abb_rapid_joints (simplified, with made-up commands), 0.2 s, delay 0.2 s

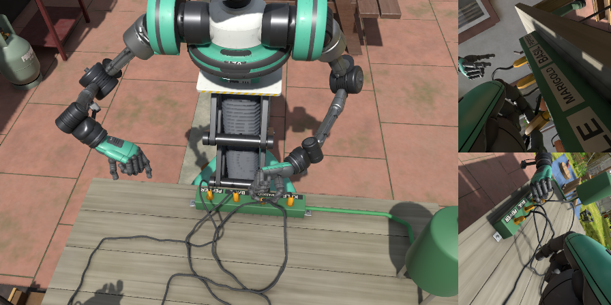R joints 22 50 -1 111 -89 91 106, 479 -257 178, 28 7 -96, -11 99 4, 54, tips 15 0 124, 15 94 125, 6 44 74, -10 40 66, -21 39 60. L joints -15 30 -10 122 86 -30 -146, 476 102 75, 95 -20 -25, 21 98 0, 4, tips 18 -34 106, 18 -59 108, 6 -46 62, -10 -43 56, -22 -42 50. Torso joints 280. Base. Camera 1066 112 1035, -62 -10 -78, -11 99 -4
T_ROB_R: MoveAbsJ [22.3,49.9,-0.6,111.0,-88.6,91.1,105.9], v10, fine, tool0;
T_ROB_R: g_MoveTo 54.2;
T_ROB_R: Set_thumb [15.2,-0.3,124.5];
T_ROB_R: Set_index [14.7,93.7,125.3];
T_ROB_R: Set_middle [6.3,44.0,74.5];
T_ROB_R: Set_ring [-10.0,40.2,66.0];
T_ROB_R: Set_little [-21.2,38.8,59.6];
T_ROB_L: MoveAbsJ [-15.2,29.7,-10.2,121.7,85.6,-30.0,-146.5], v10, fine, tool0;
T_ROB_L: g_MoveTo 3.6;
T_ROB_L: Set_thumb [18.2,-33.6,105.9];
T_ROB_L: Set_index [18.1,-58.8,108.5];
T_ROB_L: Set_middle [6.4,-45.5,62.0];
T_ROB_L: Set_ring [-10.0,-43.1,55.7];
T_ROB_L: Set_little [-22.1,-41.8,50.2];
Set_torso [280.2];
Set_base [0.0,0.0,0.0];

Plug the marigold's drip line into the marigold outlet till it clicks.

T_ROB_R: MoveAbsJ [22.3,50.0,-0.5,111.0,-88.7,91.1,106.0], v10, fine, tool0;
T_ROB_R: g_MoveTo 54.8;
T_ROB_R: Set_thumb [15.3,-0.9,124.6];
T_ROB_R: Set_index [14.7,93.9,125.3];
T_ROB_R: Set_middle [6.3,44.1,75.2];
T_ROB_R: Set_ring [-10.1,40.2,66.3];
T_ROB_R: Set_little [-20.9,39.2,59.2];
T_ROB_L: MoveAbsJ [-18.4,30.3,-9.0,123.7,86.6,-29.5,-148.0], v80, fine, tool0;
T_ROB_L: g_MoveTo 0.0;
T_ROB_L: Set_thumb [18.5,-42.6,101.4];
T_ROB_L: Set_index [20.1,-48.0,102.2];
T_ROB_L: Set_middle [6.4,-45.0,62.4];
T_ROB_L: Set_ring [-10.1,-43.3,55.7];
T_ROB_L: Set_little [-21.6,-41.8,50.6];
